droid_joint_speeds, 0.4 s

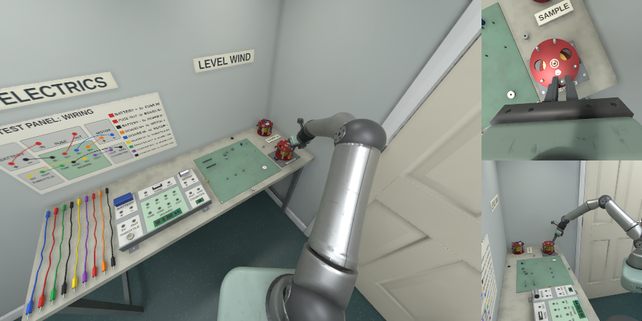R joints 24 48 16 79 5 30 -37, 741 -121 107, 45 13 -88, 29 -96 0, 13. Torso joints 530. Head 2 45. Camera 13 153 719, 70 3 -71, 4 -100 0

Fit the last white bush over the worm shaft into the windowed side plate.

[0.00, 0.02, 0.00, 0.00, 0.00, -0.02, -0.01, 1.00, 0.000, 0.00, 0.00]
